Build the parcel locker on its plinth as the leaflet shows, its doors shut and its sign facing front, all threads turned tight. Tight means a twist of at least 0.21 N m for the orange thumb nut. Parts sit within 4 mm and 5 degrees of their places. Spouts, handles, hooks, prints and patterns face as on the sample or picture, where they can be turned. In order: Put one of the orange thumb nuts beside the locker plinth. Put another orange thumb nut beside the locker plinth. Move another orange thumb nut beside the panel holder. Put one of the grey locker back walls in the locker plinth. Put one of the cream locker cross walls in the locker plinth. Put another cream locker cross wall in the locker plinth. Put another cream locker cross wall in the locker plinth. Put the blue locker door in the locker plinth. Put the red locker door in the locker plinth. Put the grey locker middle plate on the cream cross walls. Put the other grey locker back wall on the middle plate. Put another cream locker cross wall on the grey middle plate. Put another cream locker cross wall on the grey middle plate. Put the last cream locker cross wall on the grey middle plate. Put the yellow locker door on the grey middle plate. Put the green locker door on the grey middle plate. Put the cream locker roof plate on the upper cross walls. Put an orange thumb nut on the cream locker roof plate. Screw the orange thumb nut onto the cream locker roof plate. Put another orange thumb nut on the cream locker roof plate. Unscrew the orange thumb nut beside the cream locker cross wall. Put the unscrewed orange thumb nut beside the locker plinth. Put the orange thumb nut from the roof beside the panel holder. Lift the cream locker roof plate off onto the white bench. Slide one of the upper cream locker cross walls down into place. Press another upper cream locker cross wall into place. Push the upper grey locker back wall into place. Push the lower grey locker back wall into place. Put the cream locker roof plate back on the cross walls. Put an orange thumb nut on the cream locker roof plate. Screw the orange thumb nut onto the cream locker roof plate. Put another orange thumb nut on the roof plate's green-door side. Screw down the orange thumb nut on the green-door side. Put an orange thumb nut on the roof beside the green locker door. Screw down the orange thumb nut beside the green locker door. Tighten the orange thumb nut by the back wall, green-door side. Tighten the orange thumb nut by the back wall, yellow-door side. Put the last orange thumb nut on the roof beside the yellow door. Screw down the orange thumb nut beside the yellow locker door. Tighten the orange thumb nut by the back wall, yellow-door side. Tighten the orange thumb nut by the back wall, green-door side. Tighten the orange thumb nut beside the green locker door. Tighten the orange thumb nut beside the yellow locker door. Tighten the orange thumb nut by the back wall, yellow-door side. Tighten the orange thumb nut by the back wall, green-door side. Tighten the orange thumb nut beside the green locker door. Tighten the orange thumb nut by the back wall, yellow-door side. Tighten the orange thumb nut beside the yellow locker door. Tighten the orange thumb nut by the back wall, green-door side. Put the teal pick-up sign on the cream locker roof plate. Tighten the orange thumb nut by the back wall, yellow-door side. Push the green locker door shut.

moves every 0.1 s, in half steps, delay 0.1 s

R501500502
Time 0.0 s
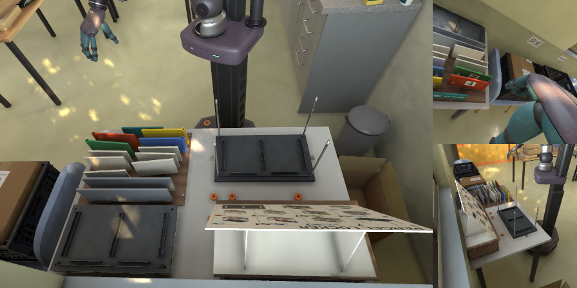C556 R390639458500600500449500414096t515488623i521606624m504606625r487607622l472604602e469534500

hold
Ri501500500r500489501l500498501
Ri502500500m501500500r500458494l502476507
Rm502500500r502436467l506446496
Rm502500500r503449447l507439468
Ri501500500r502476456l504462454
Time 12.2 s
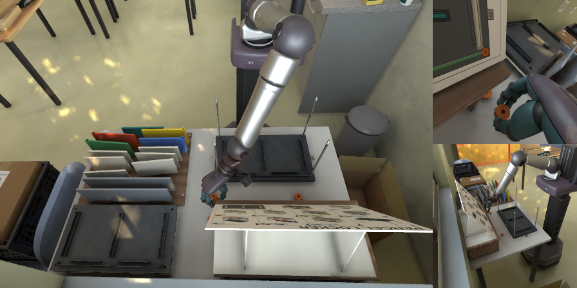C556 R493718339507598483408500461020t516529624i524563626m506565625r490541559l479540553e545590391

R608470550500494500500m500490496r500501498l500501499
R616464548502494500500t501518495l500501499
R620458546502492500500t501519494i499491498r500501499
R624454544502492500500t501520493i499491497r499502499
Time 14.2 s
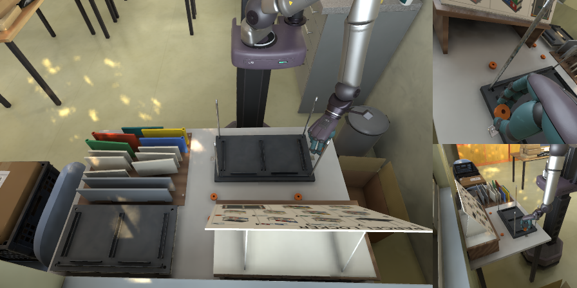C556 R596711384511599486422500437019t516530624i524563625m506565625r490543556l478542551e595577424

R562582534
R532574518500494500500e542572506
R510558508t500519494
R502540504
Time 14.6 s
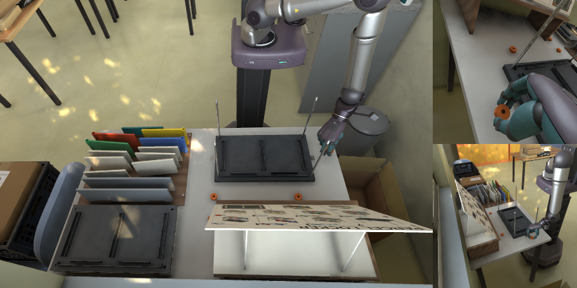C556 R606725389512599487427500432019t516530624i524563625m506565625r490543556l478542551e603590425

R498520502
R498508502
hold
hold
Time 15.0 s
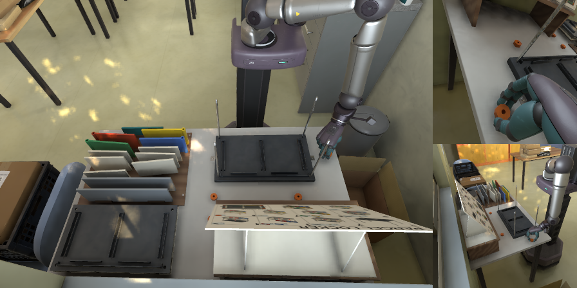C556 R606729389512599487427500432019t515530624i524563625m506565625r490543556l478542551e604592425

hold
Rt500510497i499495498m500495498
Rt501500500i500499500m500499500
Rt500498500i500502500m500502500
Rt500496500i500504500m500504500
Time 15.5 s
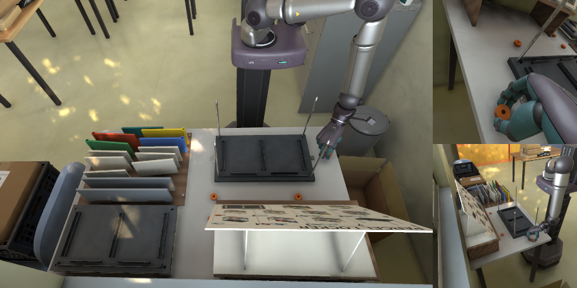C556 R606729389512599487427500432021t515528624i524563625m506565625r490543556l478542551e604592425

Rt499496500i500507500m500506500r500499502l500499501
Rt499496500r501496503l500500503
Rt500498500m500502500r500499505l500499504
Rr500499503l501497504
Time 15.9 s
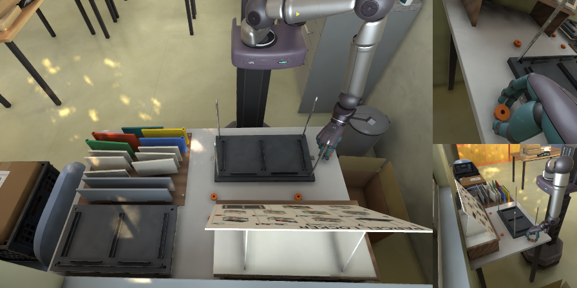C556 R606729389512599487427500432031t515524624i524569625m506571625r490542557l478541552e604592425

R498486500m501499500r500501505l501498505
R498462500r500499505
R498432494500492500500
R500408486500476504500r500500502l500500502
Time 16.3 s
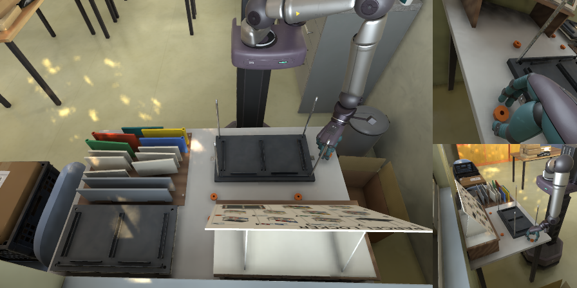C556 R606727389512599487427500432033t515523624i524570625m506571625r490541563l479539558e603590425

R500396470500452506500r500500501
R502396454502428510500r500500501e456406526
R502400442502410512500e450412522
R502406432502400514500e440420510
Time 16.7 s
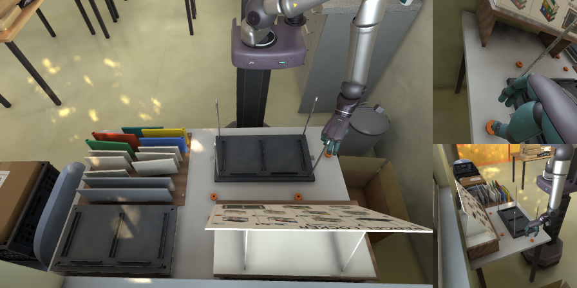C556 R607709383511599492450498413032t515523624i524570625m507570625r490540566l478539560e595572429

R498410422502400514500e422428490
R492414410502404514500e402438468
R482424402500406514500e376450442
R470438398498408514500e348470414
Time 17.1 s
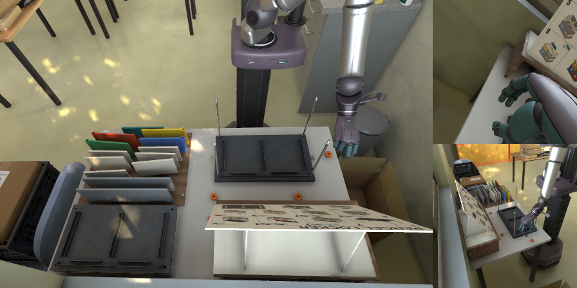C556 R607694370506600498505498400032t515523624i524570625m507570625r490540566l478539560e580561425

R458456398496410512500e324492400
R450476406494414508500e308518394
R446490414492418506500e296544400
R436510432492420504500
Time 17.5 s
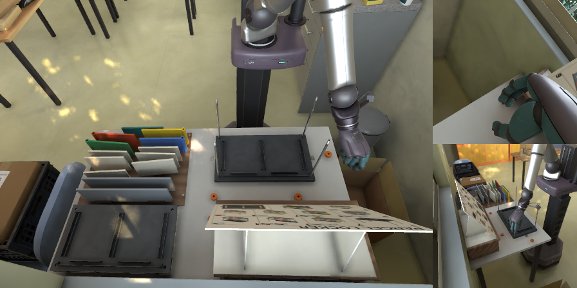C556 R600688354499600498554499416032t515523624i524571625m507570625r490540566l478539560e551561409

R422528448490422504500
R408548470490424502500
R400564492490428500500
R402580506490430500500
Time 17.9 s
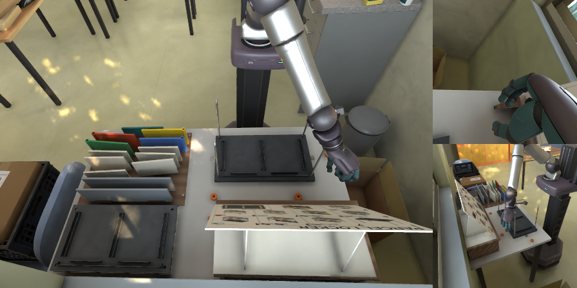C556 R587694345497600492586499449032t515523624i524571625m507570625r490540566l478539560e514579398

R408592506488426502500e332676504
R418600498488422502500e374684510
R428604490490420504500
R444598488492434504500
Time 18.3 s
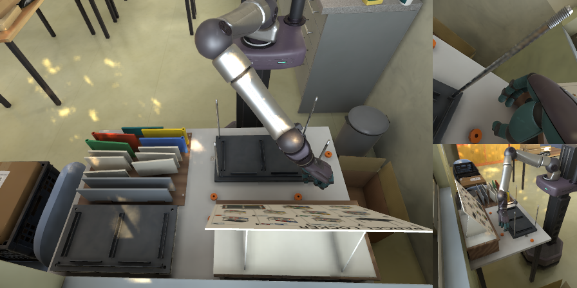C556 R572709345500599485600499490032t515523624i524571625m507570625r490540566l478539560e490608399

R466582492494458502500
R484558498
R494530502
hold
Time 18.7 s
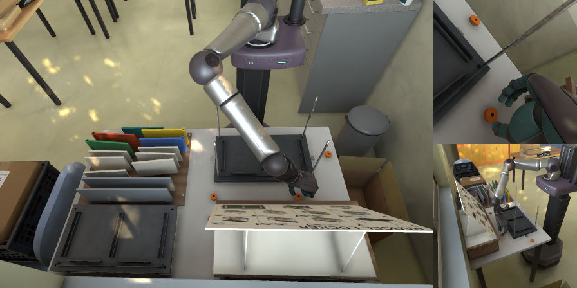C556 R566723344503598483599500514032t515523624i524571625m507570625r490540566l478539560e488622399

hold
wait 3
R500498500
hold
hold
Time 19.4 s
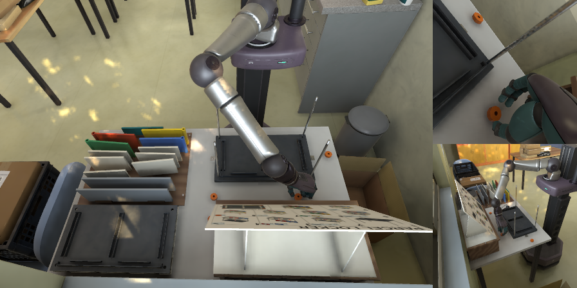C556 R566723344503598483599500514032t515523624i524571625m507570625r490540566l478539560e488622399

hold
R502510502
R504522502
R504532504
R502530504
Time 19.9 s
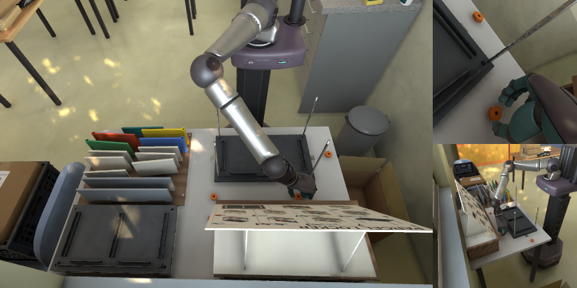C556 R566725343503598483599500514032t515523624i524571625m507570625r490540566l478539560e489625398

R500520504
hold
R500502502
hold
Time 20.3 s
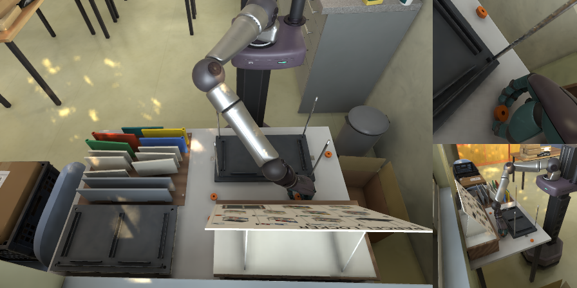C556 R566729344503598483599500514032t515523624i524571625m507570625r490540566l478539560e489627398

hold
Rt500505500i500495500m500495500
hold
Ri500495500m500495500
Rt500504500i500495500m500495500
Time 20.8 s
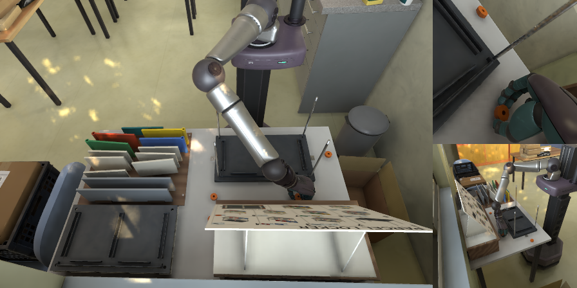C556 R566729344503598483599500514024t516527624i524566625m507566626r490540566l478539560e489627398

Rt499499500i500495500m499500500
Ri500495500
Ri500495500m500501499
Rt501506499i499499500m500497499
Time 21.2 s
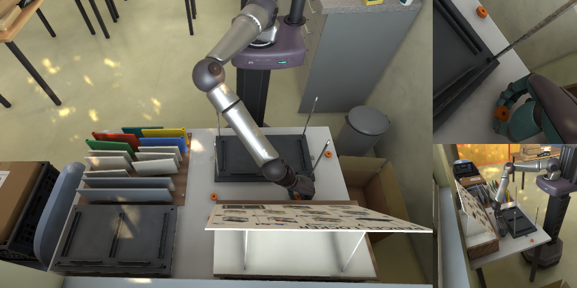C556 R566729344503598483599500514023t515525625i524561626m506566626r490540566l478539560e489627398

Rt501512498i499498499m500494499r500500498l501500498
Rt502512497r500500497
R500486502t501512497i499495498m500494498l501501497
R500460502t501513497i499494498m500493497r500500497
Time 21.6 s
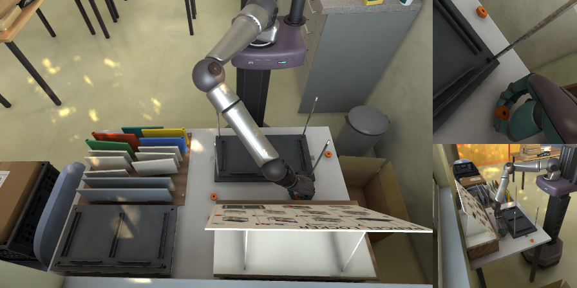C556 R566729344503598483599500514020t516529624i524562626m506565626r490540564l479539558e489626398

R506432502500506500500t500513497i499493498m500492497r500500497l501500497
R514410504500514500500l500500498
R526404508502526500500t500513496r500500497l500500498
R534404510502536500500l500500498
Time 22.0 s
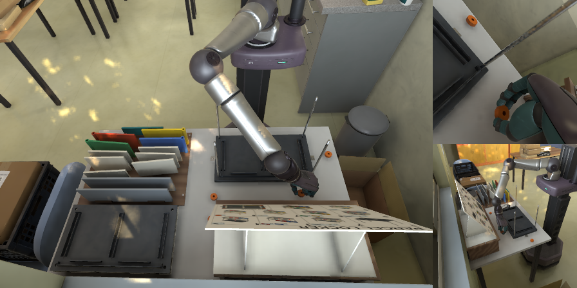C556 R568716344501598483600500508019t516529624i524561625m506564625r490540560l479540555e489614399

R544410510500544500500
R550416506500548500500r500501497l500501498
R558420500500548500500t500514496m500492497l500501498
R564422494500548500500t501516495i499493497m500491496
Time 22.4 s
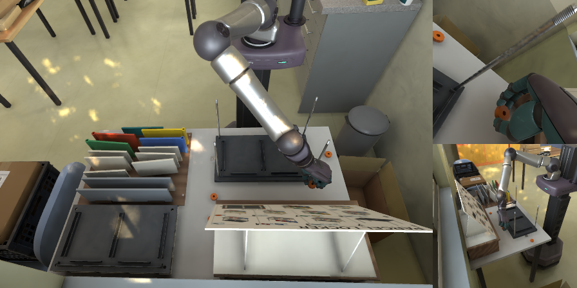C556 R575703345497599483599500485019t516529624i524561625m506565625r490541558l479540553e494598398

R570426492500548500500t501518495i498492497m499490496r500501499l500501499
R574436496500548500500t500513497i499494498m499492497l500501499
R574450504500548500500r499502499
R570468516500548500500
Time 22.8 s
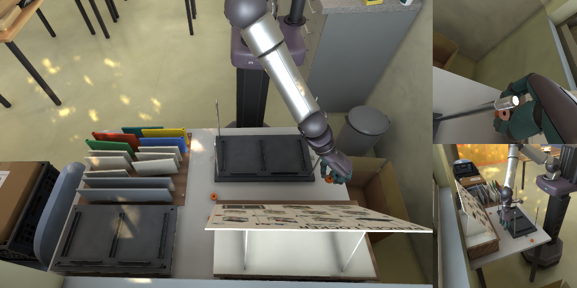C556 R586692344493599485591500458019t515529624i524561625m506564625r490542556l478542551e515577399

R564482526498548500500i499495498
R558498538498548500500
R552510546498548502500t500515495i499494498
R546524552498548502500t501517495i499493498m500491496
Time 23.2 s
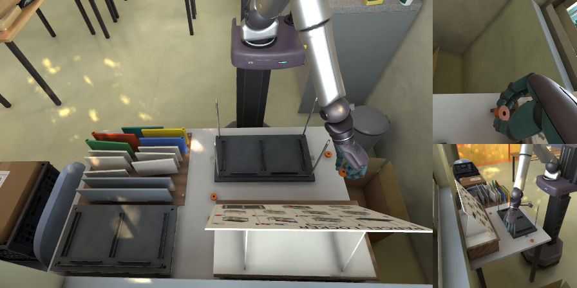C556 R598690349489599488573500432019t515529624i524561625m506564625r490543556l478542551e553563408

R538536556498548502500t501519494i498492498m500490496
R528550560498548500500
R520560562500548502500
R512566558500548502500i499492497
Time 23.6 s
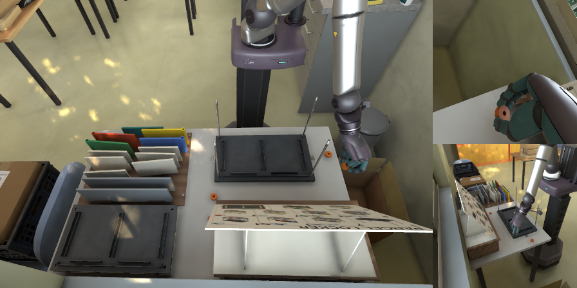C556 R604698359486599492551500414019t515529624i523561625m506564625r490543556l478542551e581566420

R508566552500548502500
R504564546498548502500
R502562540498548502500
R502562536498548502500
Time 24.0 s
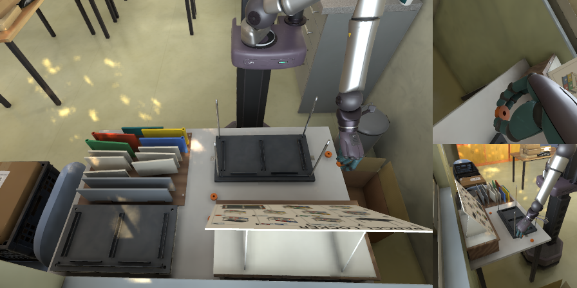C556 R605709367483598496525501403018t515529624i524560625m506564625r490543556l478542551e603578434

R502564532500546500500
R504566528500542500500
R506564522498532498500
R504562514
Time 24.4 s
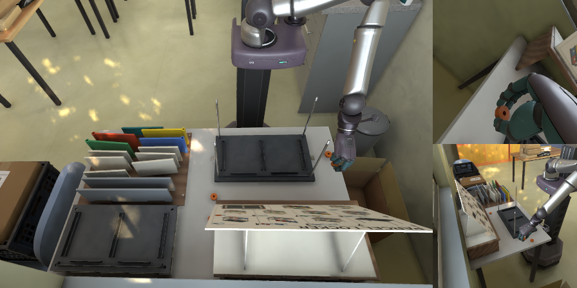C556 R606720372482598501500501400018t515529624i524560625m506564625r490543556l478542551e621606460

R500554506498508500500
R496546502
R496530500
hold
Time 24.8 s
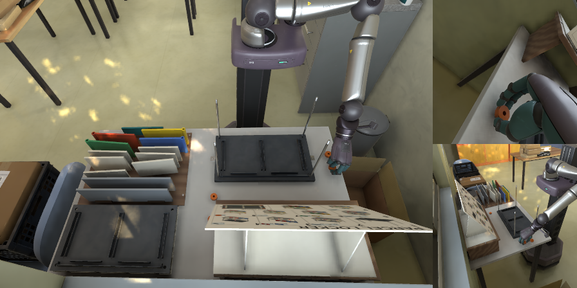C556 R606728372483598501497500400018t515529624i524560625m506564625r490543556l478542551e623616464

R498504502
hold
Rt500518494m500489495
hold
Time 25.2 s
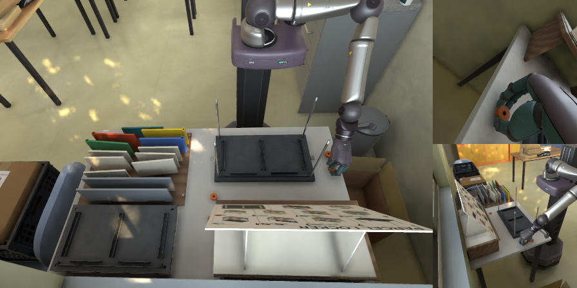C556 R606729372482598501497500400018t515529624i524560625m506564625r490543556l478542551e623618464

Rt499515495i499494498m500490496
Rt499513497i499496499m500492497
R496500500
R494500500t500513497
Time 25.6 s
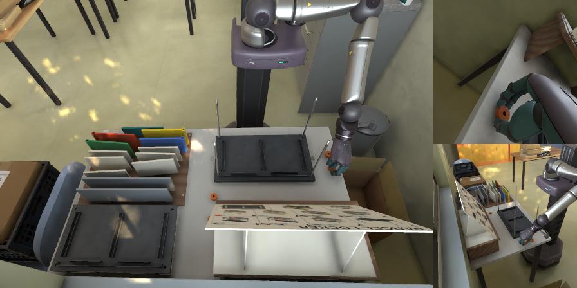C556 R606729372482598501497500400019t514528624i524560625m507564625r490543556l478542551e623618464

hold
hold
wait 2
Rt500507498i500498499m500496498
Rt500499500i500499500m500499500
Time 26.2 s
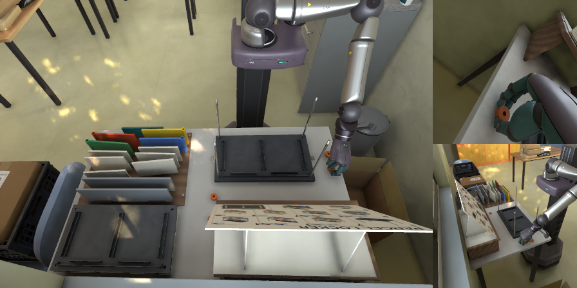C556 R606729372482598501497500400019t514528624i524560625m507564625r490543556l478542551e623617463

Rt500498500i500502500m500502500
Rt500496500i500505500m500504500
Rt500495500i500510500m500507500r500499502l500499501
Rt501497500i500511500m500505500r501497503l501497503
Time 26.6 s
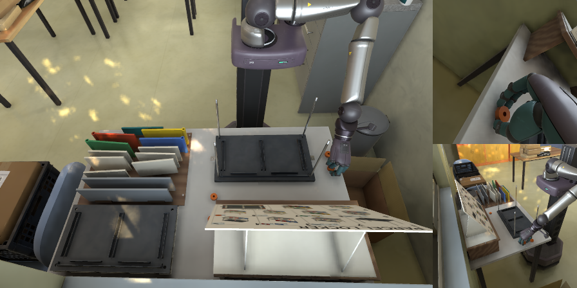C556 R606729372482598501497500400025t514525625i524563625m507567625r490543556l478542551e623617463

R498498502t501499500i500510501r500498506l501498505
Ri500507501m499500500r500499504l501499503
R498486502t500501500m500499500r500500503l500500502
R498462500r500500502l500500502
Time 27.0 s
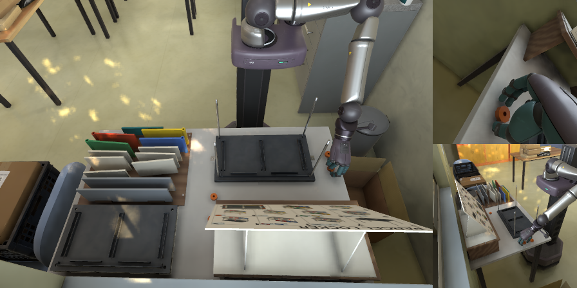C556 R606729372482598501497500400035t515523625i524573625m506571625r490540561l479539555e623617463

R496434492i500498500r500500502e498456510
R492414480i500496500r500500502e496444506
R484406462r500500502l501500502e492442488
R478404442r500500502
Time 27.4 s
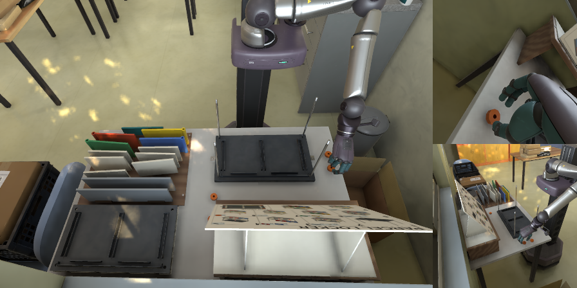C556 R605719371482598501497500400033t515523625i524572626m507570625r490540564l478539557e622608464

R470402424r500500502
R466402412l500500501
R454404408l500500501
R438408410e466442428
